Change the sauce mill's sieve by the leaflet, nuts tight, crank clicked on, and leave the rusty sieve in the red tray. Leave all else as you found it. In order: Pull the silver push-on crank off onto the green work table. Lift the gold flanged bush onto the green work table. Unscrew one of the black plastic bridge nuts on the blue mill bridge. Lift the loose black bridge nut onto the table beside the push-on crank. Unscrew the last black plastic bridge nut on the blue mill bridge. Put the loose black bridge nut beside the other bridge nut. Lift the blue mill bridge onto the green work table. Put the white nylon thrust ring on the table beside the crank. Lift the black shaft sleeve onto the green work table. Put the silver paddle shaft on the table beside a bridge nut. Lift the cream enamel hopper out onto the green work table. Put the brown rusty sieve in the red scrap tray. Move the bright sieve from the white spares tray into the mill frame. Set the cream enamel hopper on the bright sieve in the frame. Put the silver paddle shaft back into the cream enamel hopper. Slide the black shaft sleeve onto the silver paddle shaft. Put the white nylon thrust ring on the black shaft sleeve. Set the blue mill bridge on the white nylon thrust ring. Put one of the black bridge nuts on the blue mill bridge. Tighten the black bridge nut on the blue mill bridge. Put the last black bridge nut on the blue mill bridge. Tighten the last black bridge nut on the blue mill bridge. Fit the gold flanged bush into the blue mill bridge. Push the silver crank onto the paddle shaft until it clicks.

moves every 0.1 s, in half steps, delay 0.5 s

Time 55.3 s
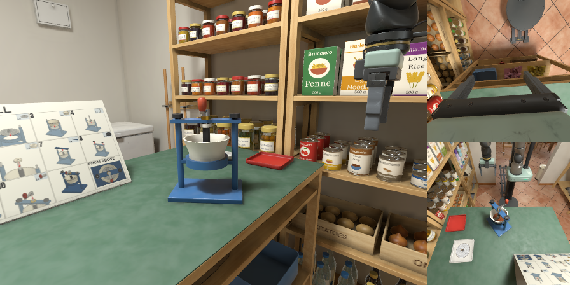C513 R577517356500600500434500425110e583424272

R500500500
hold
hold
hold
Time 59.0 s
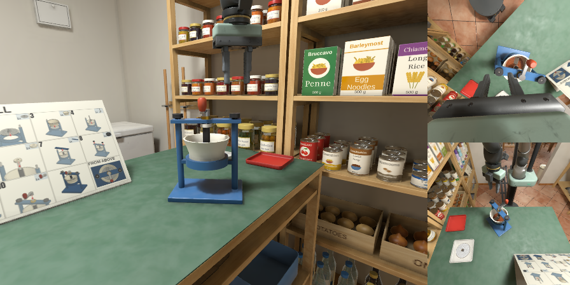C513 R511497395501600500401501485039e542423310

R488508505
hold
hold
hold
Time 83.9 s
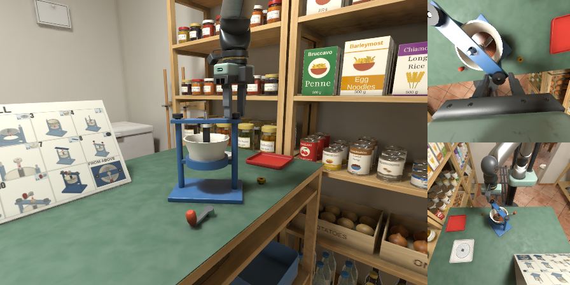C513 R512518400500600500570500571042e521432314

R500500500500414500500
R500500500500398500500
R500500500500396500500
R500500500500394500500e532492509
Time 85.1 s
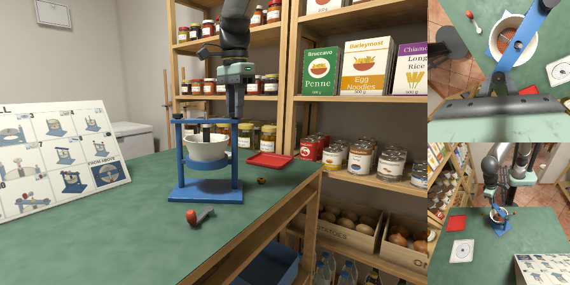C513 R513518400500600500436500577027e533430317

R501500498500394500500
R501500498500394500500
R501500498500394500500
R501500498500394500500
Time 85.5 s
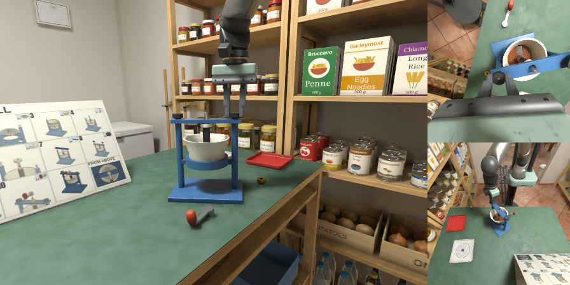C513 R512518400500600500400500506027e537429318

R501500498500394500500
R501500498500394500500
R501500498500396500500
R501500498500396500500
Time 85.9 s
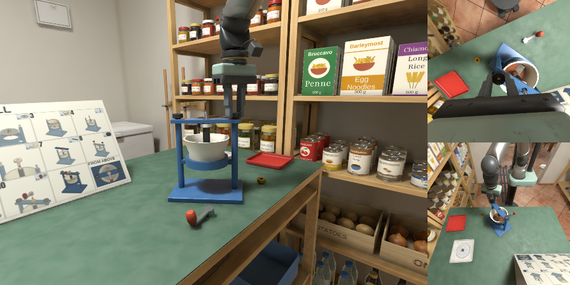C513 R512518400500600500421500439027e541429319

R501500498500394500500
R500500500500394500500
R500500500500394500500
R500500500500394500500e530510512
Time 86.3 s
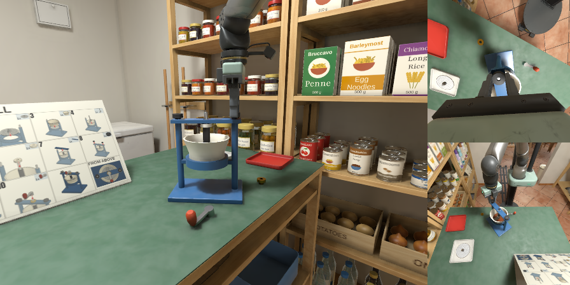C513 R512518400500600500491500400027e546430321

R500500500500402500500
R500500500500440500500
R500500500500480500500
hold
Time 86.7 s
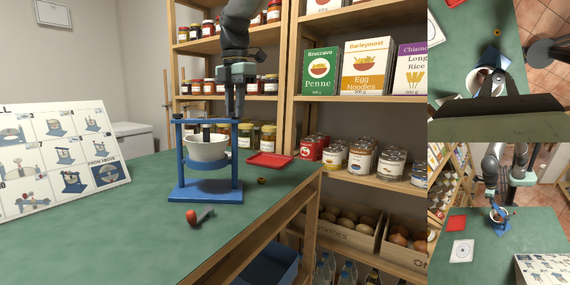C513 R512518400500600500573500432027e552431323

hold
R500500500500500500515
hold
hold
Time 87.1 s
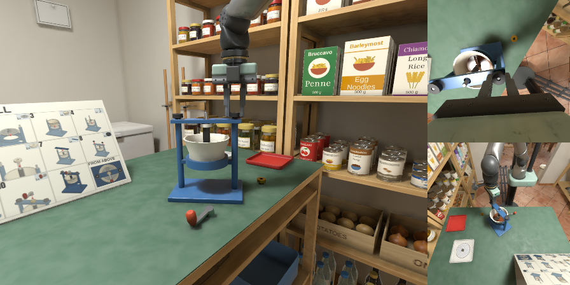C513 R512518400500600500599500483027e556432325

hold
R500500500500524500500
R500500500500568500500
R500500500498598499500
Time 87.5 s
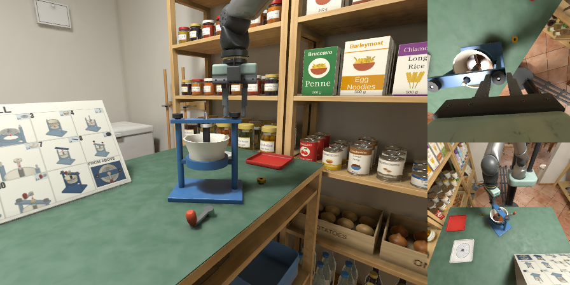C513 R512518400500600500599500484042e556432325

R500500500498606499500
R500500500500606500500
R500500500500604500500
R500500500500604500500
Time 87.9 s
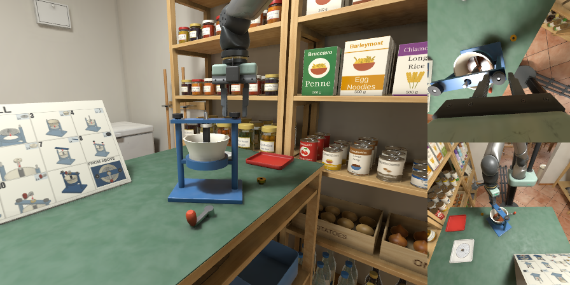C513 R512518400500600500592500460042e554431324

R500500500500606500500
R500500500500606500500
R500500500501606498500
R500500500499606497500
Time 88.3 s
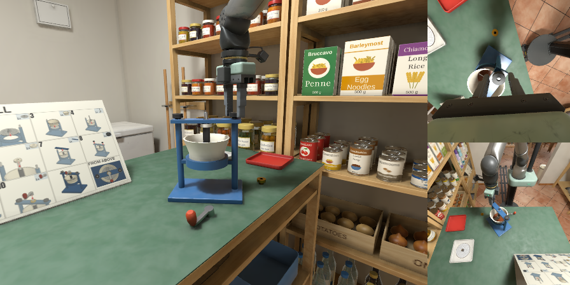C513 R512518400500600500543500410042e550431323

R500500500500606500500
R502500501500606500500
R501500498500606500500
R500500500500604500500
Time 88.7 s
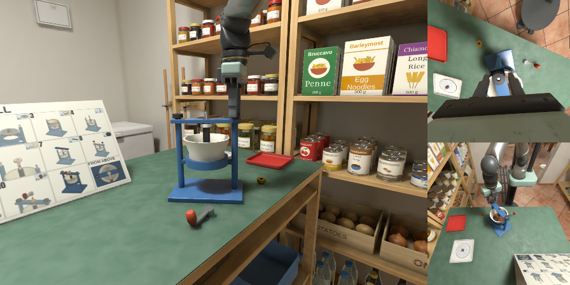C513 R513518400500600500464500407042e545430321

R500500500500604500500
R500500500500606500500
R500500500500606500500
R500500500500606500500
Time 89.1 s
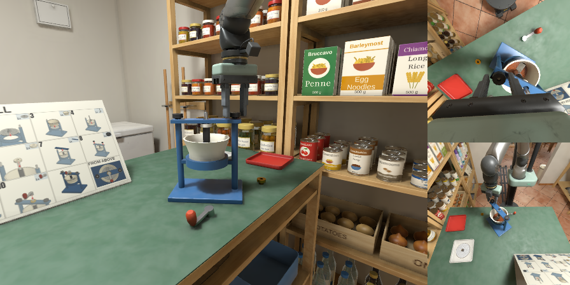C513 R513518400500600500404500473042e538429318

R500500500500606500500e484500496
R500500500500604500500
R500502500500604500500
R500502500500606500500
